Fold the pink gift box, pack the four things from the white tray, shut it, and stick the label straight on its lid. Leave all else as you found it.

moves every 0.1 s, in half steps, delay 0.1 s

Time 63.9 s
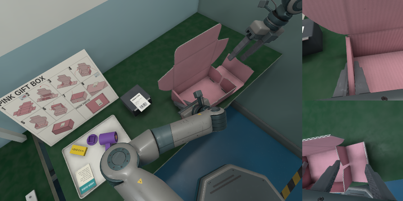C560 R584638377463593500590536526066e687589345 L512668338459567562584500555009e466606258

R511506526517468514500
R505502512
hold
hold
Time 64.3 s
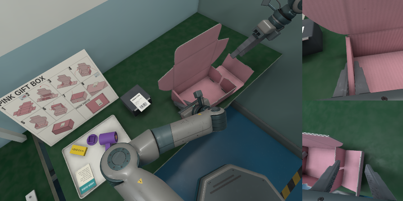C560 R587639383454589500577540550066e692593343 L512668338459566563584500555009e466606258

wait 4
R496500498
hold
hold
hold
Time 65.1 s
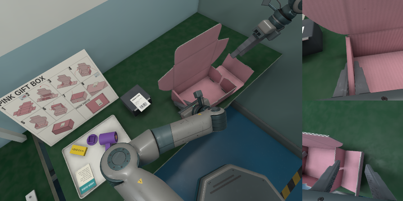C560 R586639383453589501577540550066e692593343 L512668338459566562584500555009e466606258

R497518496498500504500
R495540497495498504500
R493570496493498508500
R490586497493500512500
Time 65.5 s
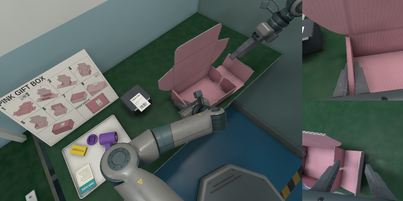C560 R586644383452588498576543550066e692597343 L512668338459567562584500555009e466606258

R491600495492500514500
R491600495492500514500
R491588495493500512500
R489568494494500511500e502540492
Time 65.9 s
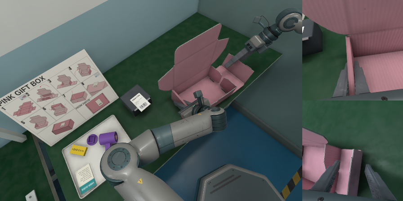C560 R584660382445584494572550548066e694607342 L512668338459567562584500555009e466606258

R471530482491502516500 L495504502
R449492468486500522540
R434448458484500525540
R431414456483500527537
